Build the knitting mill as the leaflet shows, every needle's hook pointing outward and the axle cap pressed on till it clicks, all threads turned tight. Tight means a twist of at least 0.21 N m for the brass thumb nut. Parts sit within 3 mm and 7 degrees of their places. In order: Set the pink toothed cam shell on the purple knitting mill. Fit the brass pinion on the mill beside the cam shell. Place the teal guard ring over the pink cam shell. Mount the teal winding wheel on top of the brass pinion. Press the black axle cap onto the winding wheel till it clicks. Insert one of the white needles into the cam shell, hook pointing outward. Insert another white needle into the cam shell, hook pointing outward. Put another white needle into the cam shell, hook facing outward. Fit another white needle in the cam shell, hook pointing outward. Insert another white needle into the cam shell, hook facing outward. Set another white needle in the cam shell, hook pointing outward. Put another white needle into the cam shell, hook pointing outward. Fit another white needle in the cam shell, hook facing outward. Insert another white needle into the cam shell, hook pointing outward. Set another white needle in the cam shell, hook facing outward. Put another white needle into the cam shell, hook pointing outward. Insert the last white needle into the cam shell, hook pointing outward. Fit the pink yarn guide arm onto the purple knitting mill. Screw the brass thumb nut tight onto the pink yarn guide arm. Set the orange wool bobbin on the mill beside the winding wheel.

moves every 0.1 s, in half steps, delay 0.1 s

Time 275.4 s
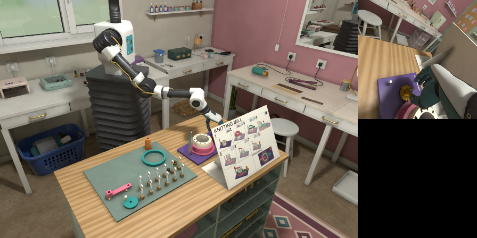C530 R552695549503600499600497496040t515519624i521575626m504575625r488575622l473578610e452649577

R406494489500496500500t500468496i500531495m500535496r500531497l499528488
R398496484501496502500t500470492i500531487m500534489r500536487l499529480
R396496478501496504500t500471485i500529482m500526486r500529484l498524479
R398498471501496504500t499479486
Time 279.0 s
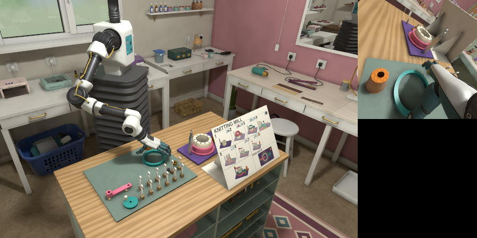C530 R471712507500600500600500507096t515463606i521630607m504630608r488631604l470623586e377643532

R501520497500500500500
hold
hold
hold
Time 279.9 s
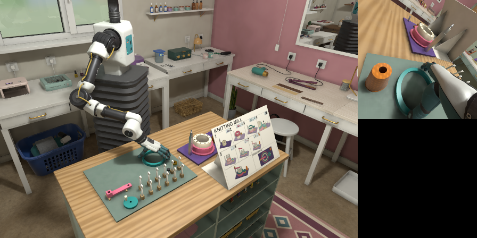C530 R471715507500600500600500508096t515469611i521623614m504624614r488625610l472615594e378645533

Rt500503502i500494504m500495504r500495504l500495504
Rt500503502i500494504m500495504r500495504l500495503
Rt500503502i500494504m500495504r500495504l500491506
Rt500504502i500499500m500495503r500494504
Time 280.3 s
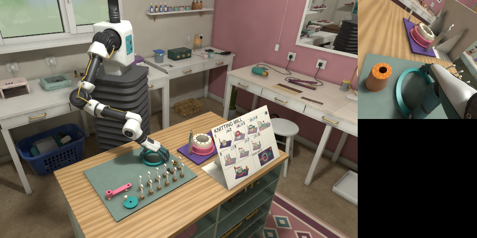C530 R471715507501600500600499508096t515473614i521616618m504618618r488619615l472607601e378645533

Rt500503502i500501499m500494503r500494504l500496503
Rt500499499m500494503r500494503l500496502
Rt500501501i500498501m500499500l500504497
Rt500507503i500496502m500498500l500507495
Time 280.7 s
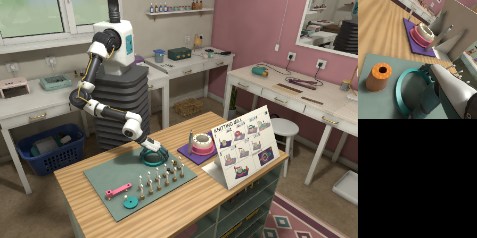C530 R471715507501600500600499508096t515474615i521616618m504614621r488611619l472600605e378645533

Rt500513506i500494503m500498500
Rt500513505i500493503m500496501
Rt499510503m500495501r500497501
Rt499508502i499491503m500494501
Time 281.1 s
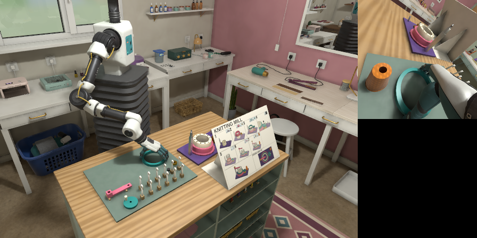C530 R470715507500600500600500508096t516479618i521617618m504616620r488612619l472607600e378645533

Rr500496501
Rt498507502
R503492497
R503470497
R511446509
R528432533500502500500t497506502i500491504m501493502
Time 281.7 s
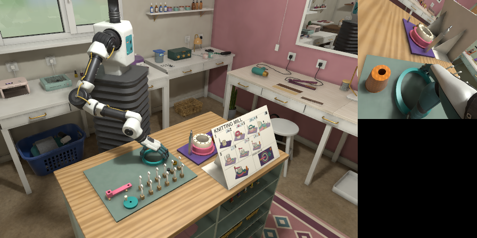C530 R471712507500600500600500508096t516479618i521616618m504615620r487611619l472607600e377643531

R544428549
R554428554500504500500
R559430552
R563432549501504502500
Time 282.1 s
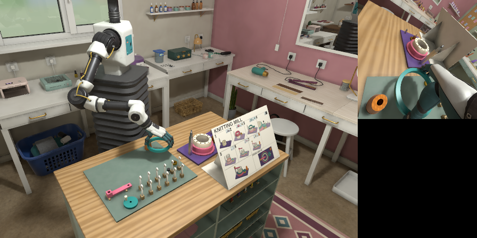C530 R479696517501600499600499506096t515478618i521616618m504615621r487611619l472607600e378643531

R568432547
R573436543500504500500
R578440537
R584444531500504500500t497506501m500494501r501497501
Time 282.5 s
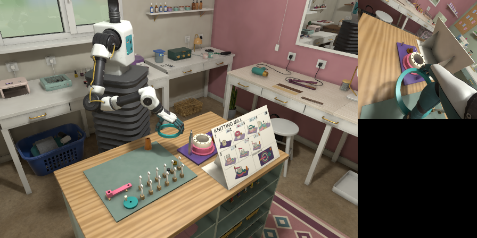C530 R493681528500600499600500503096t515478618i521616618m504615621r487611619l472607600e395655542

R592452522502504499500
R598462516500504500500
R604478508500504500500
R605500499500504500500
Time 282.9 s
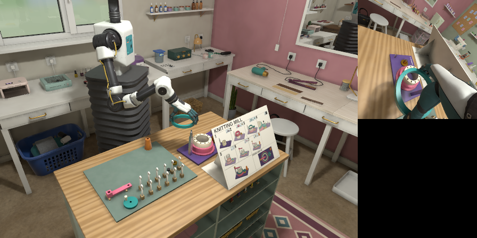C530 R512671533500600500600500500096t515479618i521616618m504615621r488611619l472607600e423659556

R594528490500504500500
R578556487
R554574486499502498500
R532580489
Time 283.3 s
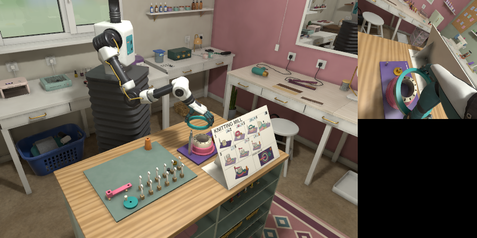C530 R533677533499600501600501497096t515479618i521616618m504615620r488611619l472607600e443652563

R516576492t498505502r500496502
R509564495
R503550495
R501538496r501495502
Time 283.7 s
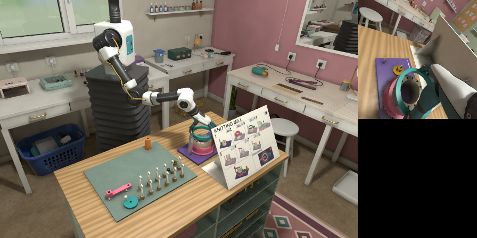C530 R537690532500600500600500497096t515478617i521615619m504615621r488611620l472607600e443652564

R501524497
R501512497
Rt499506502r500496501
hold
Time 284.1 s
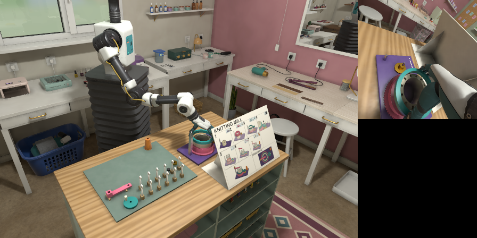C530 R537695532500600500600500496096t515478617i521615619m504614621r488610620l472607600e443653565

hold
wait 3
R503504497
R506506498
hold
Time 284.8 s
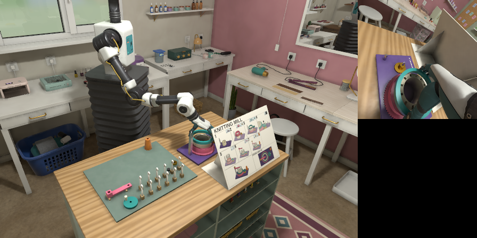C530 R536695532500600500600500496096t515477617i521615619m504614621r488610620l472607600e442653564

hold
R503504497
R503508497
R503512497
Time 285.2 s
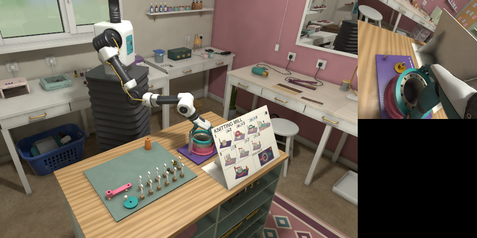C530 R537696532500600500600500496096t515477617i521615619m504614621r488610620l472607600e443653565

R501512497
R501512497
R501514497
R503512497
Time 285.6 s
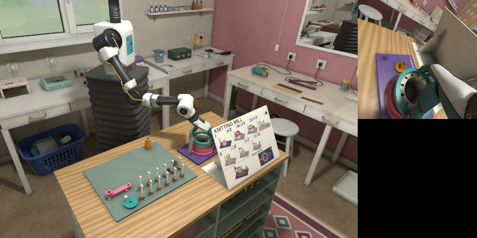C530 R537698532500600500600500496096t515477617i521615619m504614621r488610620l472607600e443653565

R503512497
R503512497
R501512497
R501512497
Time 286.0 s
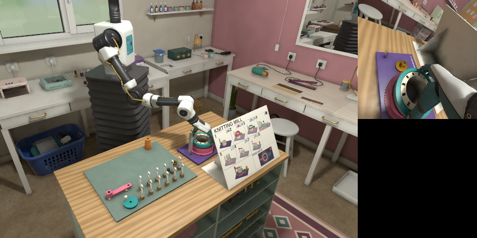C530 R537700532500600500600500496096t515477617i521615619m504614621r488610620l472607600e443653565

R501512497
R502512499
R502512499
R501512497
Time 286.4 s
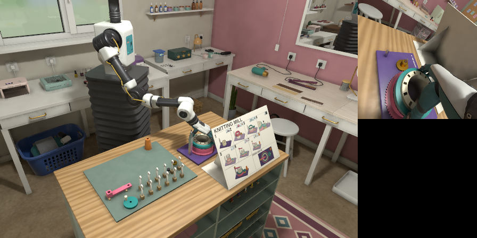C530 R537702532500600500600500496096t515477617i521615619m504614621r488610620l472607600e443653565

R503508497501500502500
hold
hold
hold
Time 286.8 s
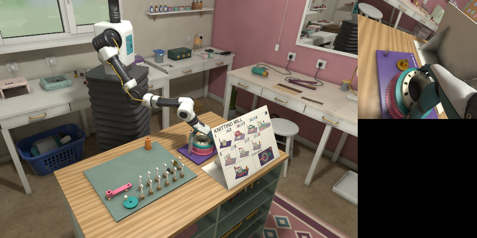C530 R537703532501600500600499496096t515477617i521615619m504614621r487610620l472607600e444653565

R503502497500500500500
hold
hold
Rt497507502m500494502r502496501
hold
R501502497
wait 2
Rt499505502i500494502m500496501r501497501
Rt499501501i500498501m500499501r500499500
Rt500499499i500501499m500501499r500501499l500501499
Rt505497498i500504498m500503498r500504498l500504498
Rt502495497i500505496m500506495r500505497l500507495
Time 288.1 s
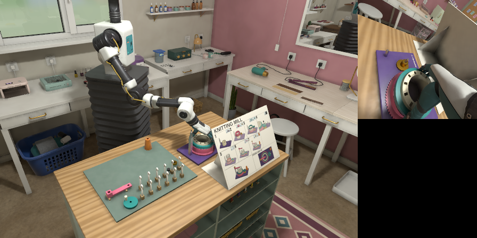C530 R537703532501600500600499496096t516476617i522616618m504615621r488611619l472607599e443653565

R503502497t499490491i500511491m500512490r500514490l498513488
Rt496493494i500507494m500509493
Rm500505496r500509493
R501500497t499501500l500501499
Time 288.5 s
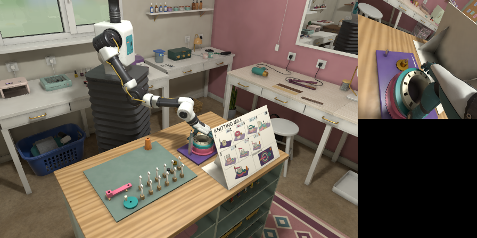C530 R537703532501600500600499496096t516466610i522626611m504626612r488623611l471620589e443653565

R501488497t500501501
R501476497
R501462497
R501454497
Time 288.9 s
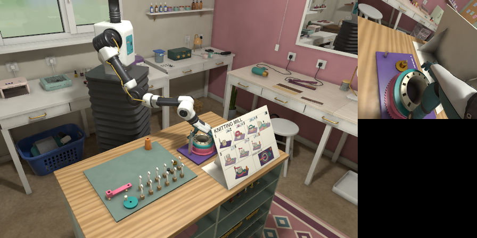C530 R537700532501600500600499496096t515467610i522626610m504627612r488626608l470621588e443653565

R503456497l500501500
R503466497
R503482497
hold
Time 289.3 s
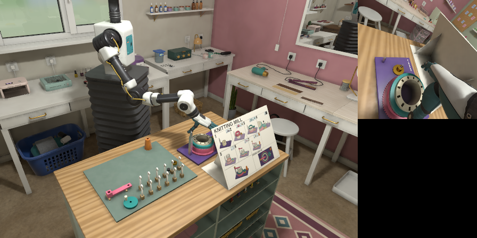C530 R537690532501600500600499496096t515467610i522626610m504627612r488626608l471621588e443652564

R501502497
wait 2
Rt500502502i500497503m500498501r500498501
Rt501508506i501491508m501493505r499478506l500492507
Rt501514510i502486511m502486510r500433496l503459517
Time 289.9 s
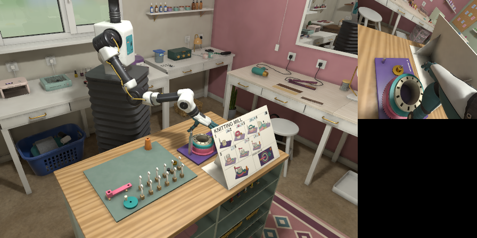C530 R537690532501600500600499496096t515468611i522625611m504626612r488626609l471621589e443652564

Rt500517510i502485510m502486511r502422470l507428498
Rt500513506i501488506m501487508r503445453l507432464
Rt499507503i500493503r502480464l503465457
Rr501497487l502492473
